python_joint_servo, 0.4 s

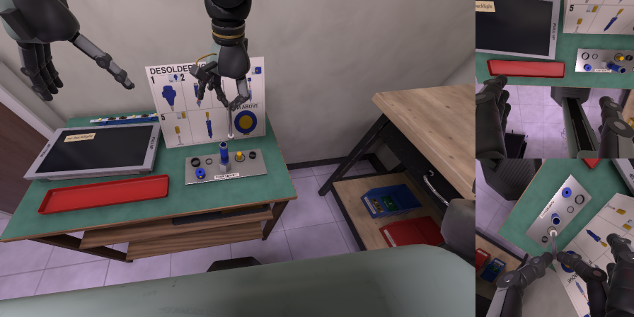R joints 137 12 -116 95 -70 43 124, 510 -31 292, 3 2 -100, 68 73 4, 3, tips 0 -11 145, 23 79 144, 0 10 146, -23 84 142. L joints 156 28 -137 96 -81 53 -132, 498 257 371, 0 0 -100, 0 -100 0, 126, tips 0 76 145, 23 -74 147, 0 -74 147, -23 -74 147. Torso joints 643. Camera 127 -7 580, 58 -7 -81, -11 -99 0
right.servo_j([2.392, 0.204, -2.017, 1.659, -1.214, 0.747, 2.170])
right.gripper.move(0.003)
right.move_thumb(0.000, -0.011, 0.145)
right.move_index(0.023, 0.079, 0.144)
right.move_middle(0.000, 0.010, 0.146)
right.move_ring(-0.023, 0.084, 0.142)
left.servo_j([2.715, 0.497, -2.395, 1.682, -1.408, 0.917, -2.305])
left.gripper.move(0.126)
left.move_thumb(0.000, 0.076, 0.145)
left.move_index(0.023, -0.074, 0.147)
left.move_middle(0.000, -0.074, 0.147)
left.move_ring(-0.023, -0.074, 0.147)
torso.move(0.643)

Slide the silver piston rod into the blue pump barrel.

right.servo_j([2.398, 0.163, -1.997, 1.659, -1.180, 0.755, 2.237])
right.gripper.move(0.000)
right.move_thumb(0.000, -0.002, 0.141)
right.move_index(0.023, 0.077, 0.145)
right.move_middle(0.000, -0.005, 0.139)
right.move_ring(-0.023, 0.080, 0.144)
left.servo_j([2.714, 0.495, -2.395, 1.680, -1.408, 0.918, -2.306])
